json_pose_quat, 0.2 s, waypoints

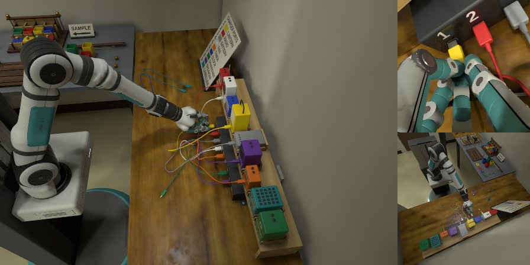R 638 221 30, 75 6 -66, -66 -6 -75, 0, tips 0 -13 143, 14 -5 153, 6 2 149, -5 1 149, -12 -5 153. Base. Camera 512 -505 906, 9 62 -78, 99 -13 1
{"arm": {"position": [0.638, 0.221, 0.030], "rotation": [0.302, -0.671, 0.617, -0.280], "gripper": 0.000, "thumb": [0.000, -0.013, 0.143], "index": [0.014, -0.005, 0.153], "middle": [0.006, 0.002, 0.149], "ring": [-0.005, 0.001, 0.149], "little": [-0.012, -0.005, 0.153]}, "base": [0.000, 0.000, 0.000]}

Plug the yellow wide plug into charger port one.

{"arm": {"position": [0.641, 0.222, 0.025], "gripper": 0.008, "index": [-0.013, 0.004, 0.139], "middle": [-0.006, -0.008, 0.140], "ring": [0.007, -0.010, 0.141], "little": [0.013, 0.004, 0.139]}, "base": [0.000, 0.001, 0.000]}
